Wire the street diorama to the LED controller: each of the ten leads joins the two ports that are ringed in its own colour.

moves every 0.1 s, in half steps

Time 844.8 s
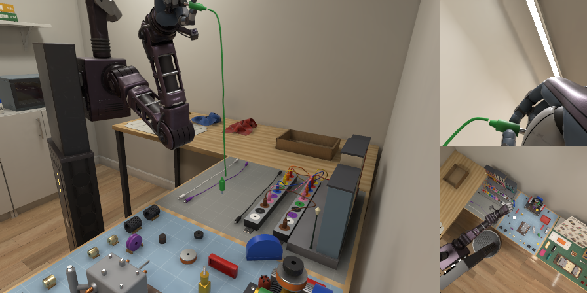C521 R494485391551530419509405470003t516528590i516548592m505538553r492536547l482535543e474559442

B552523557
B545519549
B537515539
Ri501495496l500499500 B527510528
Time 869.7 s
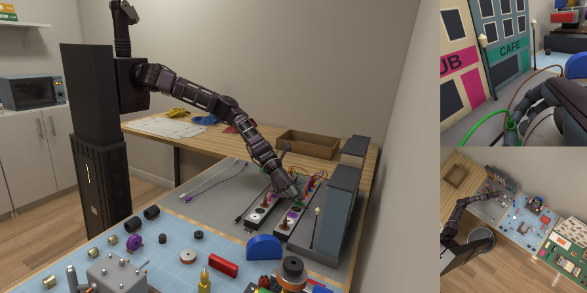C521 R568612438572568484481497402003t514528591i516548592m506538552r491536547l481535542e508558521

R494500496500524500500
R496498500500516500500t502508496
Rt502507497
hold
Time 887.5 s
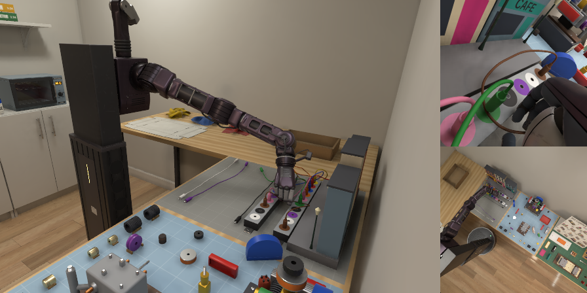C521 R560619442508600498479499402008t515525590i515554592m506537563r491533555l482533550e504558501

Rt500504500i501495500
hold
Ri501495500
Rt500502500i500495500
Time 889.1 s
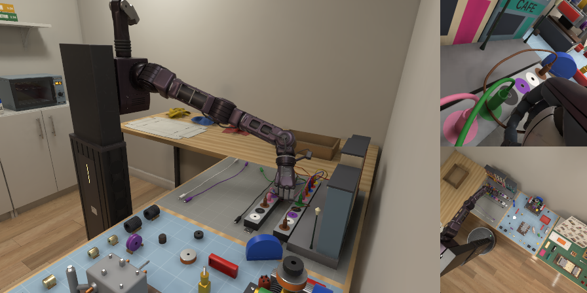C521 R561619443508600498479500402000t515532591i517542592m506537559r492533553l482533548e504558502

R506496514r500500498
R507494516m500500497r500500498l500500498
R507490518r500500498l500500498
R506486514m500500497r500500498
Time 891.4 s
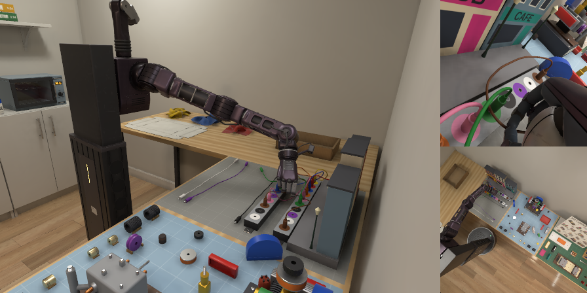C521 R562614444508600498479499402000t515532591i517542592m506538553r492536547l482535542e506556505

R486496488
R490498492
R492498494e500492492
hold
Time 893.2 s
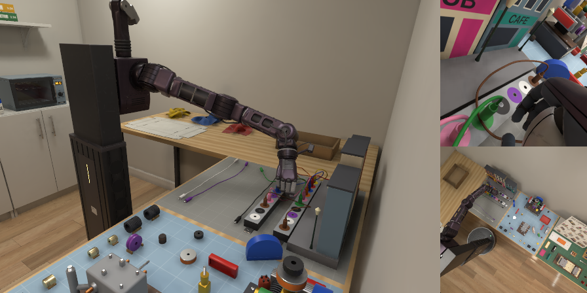C521 R561612442508600498479500402008t515525591i515554592m506536562r492533555l482533549e507555505

R506478494500488496500
R514488492500474494500l500500501
R518498491500466492500
R520502491500462490500
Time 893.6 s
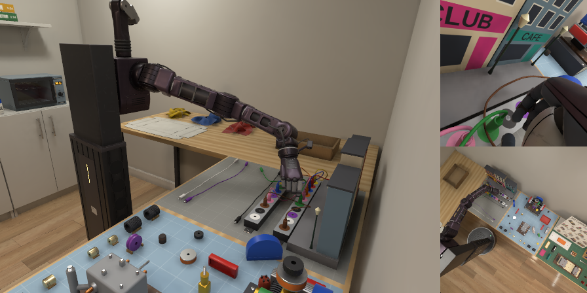C521 R565610440513599500498501400008t515525591i515554592m506536562r492533555l482533550e507554507

R516502491498468490500
R510500492498478494500
R506498496500488496500
R502498500500494498500
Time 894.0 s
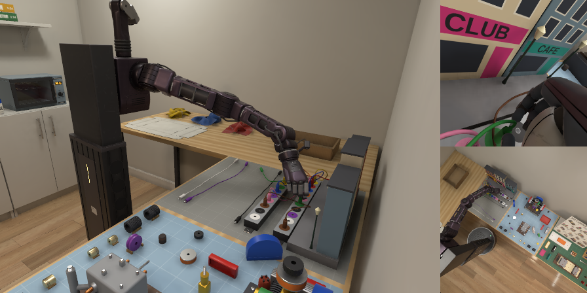C521 R568611438517599502513500401008t515525591i515554592m506536562r492533555l482533550e507553506

hold
hold
R494498504500506502500
R490498506500514504500
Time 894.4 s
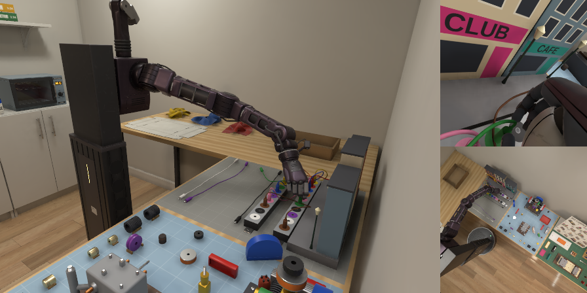C521 R568611438517599502512500401008t515525591i515554592m506536562r492533555l482533550e507553506

R484496509500524506500
R480496511500532508500
R478498513500536508500
R478502513500536508500
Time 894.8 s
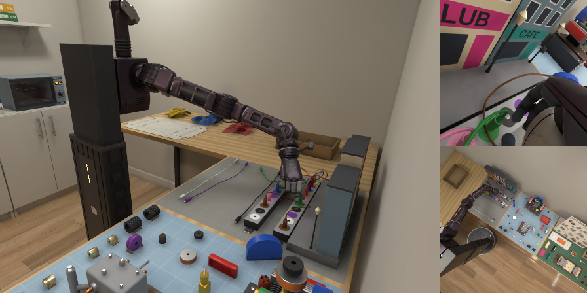C521 R564611441511599498487500401008t515525591i515554592m506536562r492533555l482533550e507554505

R476512513500524506500
R476524513500512504500
R484530511
R492528506
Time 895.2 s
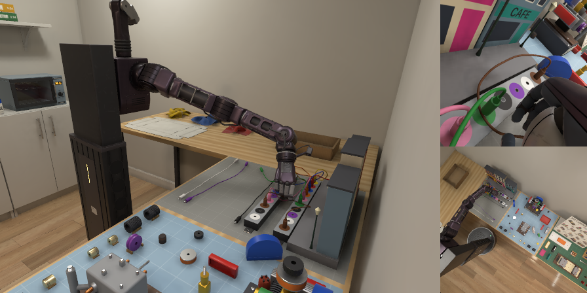C521 R560616442508600498479499402008t515525591i515554592m506536562r492533555l482533550e506557505

R496522504
R496514502
hold
hold
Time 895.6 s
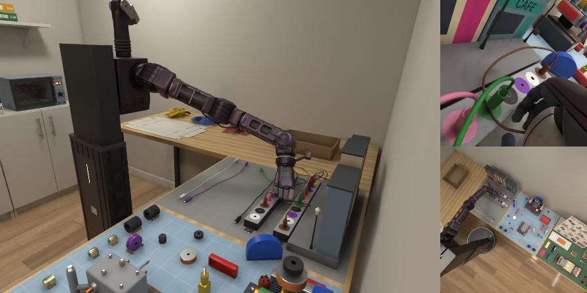C521 R560619442508600498479499402008t515525591i515554592m506536562r492533555l482533550e504558502

hold
Rt500505499i500495500
hold
Ri501495500
Ri501495500
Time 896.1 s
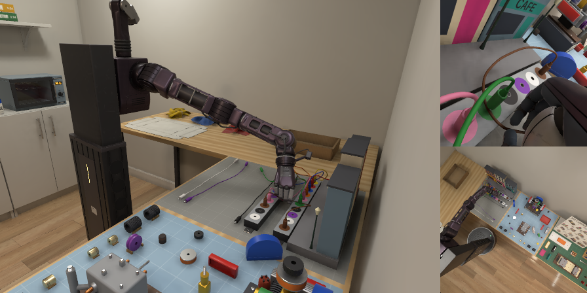C521 R560619442508600498479499402000t515529590i516548592m506536562r492533555l482533550e505558502

Rt500501500i501495500
Rt499502501i500495500
Rt499503500i500495499
Rt500504500i501495499
Rt500504500i501495499
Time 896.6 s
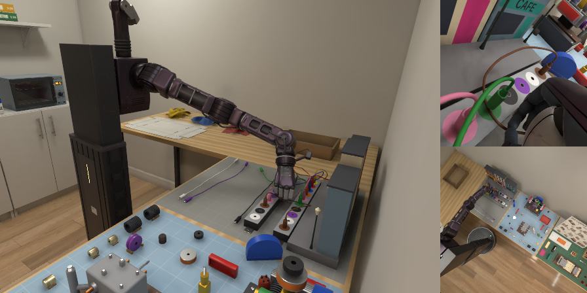C521 R560619442508600498479499402000t514531591i516543592m506536562r492533555l482533550e505558502

Rt500505499
Rt500502498i500498498
Rt501506496i501494495m500500499r500500499l500500499
R500498506t501509495i501492494m500500497r500500497l500500498
R502496510t501510495i502491494l501500498
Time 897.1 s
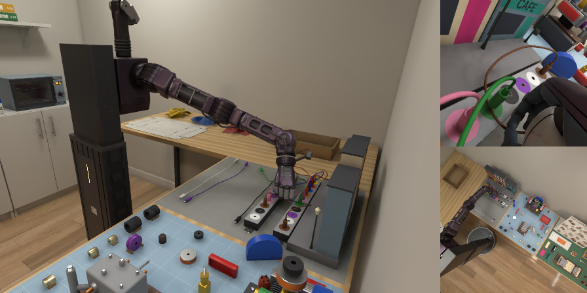C521 R561619443508600498479499402000t515532591i517542592m506536560r492533554l482533549e504558502

R504496510m500500497l501500498
R508498514m500500497r500500498l501501498
R506498512r500500498e491484462
Rm500500497r500500498l500500498
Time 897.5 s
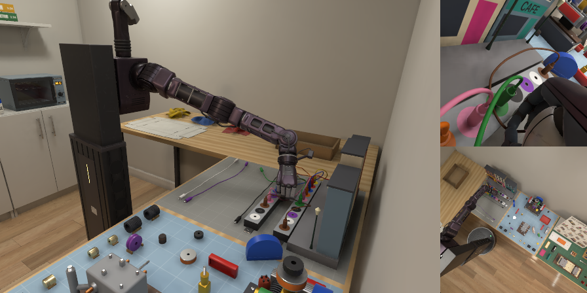C521 R563619445508600498479499402000t514532591i516542592m506536557r492533551l482534547e503556497

R498496504r500500498l500500498
Rm500500497r500500498
Rr500500498l500500498
Rm500501498r500501498
Rl500501498
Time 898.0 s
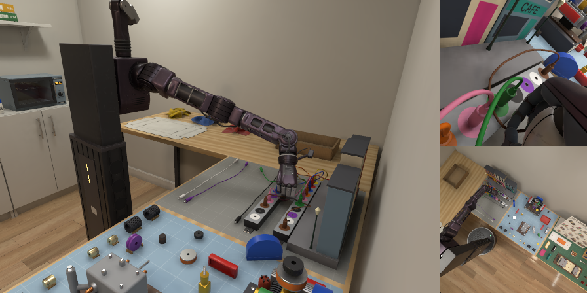C521 R563619445508600498479499402000t514532591i516542592m506537553r492534548l482534544e503556496

Rt501508496i502493495m500501500r500501500l500500499
Rt500502497i500500497m500500502r500500502l500500501
Rt500496499i499508499m499499506r500499505l501499505
Rt500493500i499511500m499499508l500499504
R496498504t500492501i498510501
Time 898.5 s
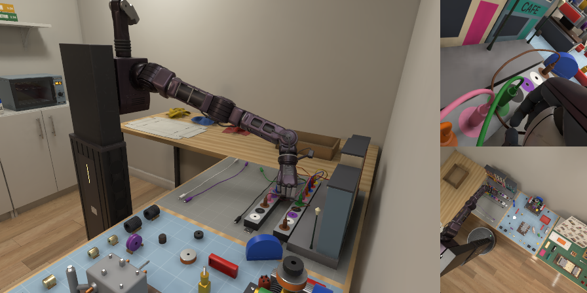C521 R563619445508600498479500402001t514529590i515549591m505536558r492533552l482533547e503556496

Rt500495501i499505501m500500504r500500502l500500501
Rt500498500r500500502l500500501
Rl500500501
Rl500500501
Rr500501501l501500502
R496496502
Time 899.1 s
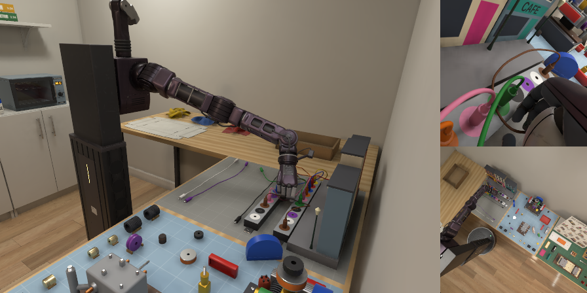C521 R563619445508600498479499402008t514525590i514554592m505536562r492533555l482533549e503556496

R496492504e504500508
R498488506e506500514
R502484508502500498500e506496510
R502484506e504494504
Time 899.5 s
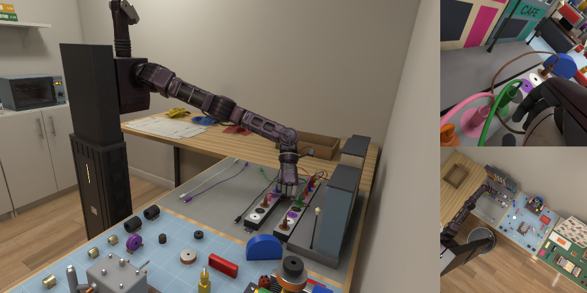C521 R564617446509600498479500402008t514525590i514554592m505536562r492534555l482533550e504555498

R500486504e504496504
R498490504
R496494504
hold
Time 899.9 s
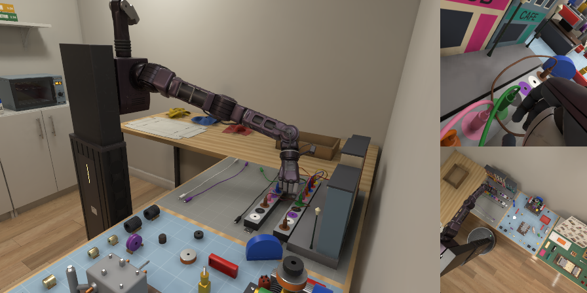C521 R564615446509600499479501402008t514525590i514554592m505536562r492534555l482533550e505555500

hold
hold
R496494502500498500500
R496490500500494500500
